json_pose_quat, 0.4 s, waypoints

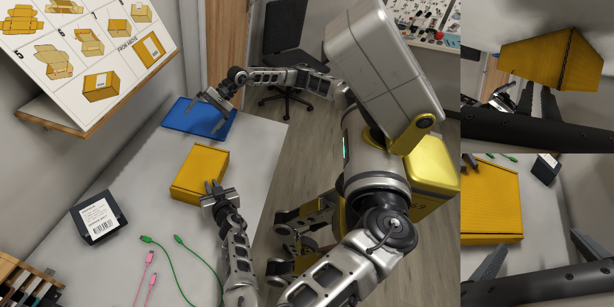R 557 -152 154, 48 62 -63, 79 1 61, 110. L 452 56 85, 54 -77 -34, 82 58 0, 15. Base. Camera 301 491 770, 14 -64 -75, -96 -26 5
{"right": {"position": [0.557, -0.152, 0.154], "rotation": [0.001, -0.554, -0.712, -0.431], "gripper": 0.110}, "left": {"position": [0.452, 0.056, 0.085], "rotation": [0.510, 0.377, 0.727, -0.264], "gripper": 0.015}, "base": [0.000, 0.000, 0.000]}

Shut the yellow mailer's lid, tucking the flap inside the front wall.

{"right": {"position": [0.480, -0.214, 0.138], "rotation": [0.126, -0.634, -0.700, -0.304]}, "left": {"position": [0.452, 0.058, 0.092], "rotation": [0.509, 0.376, 0.728, -0.263]}}
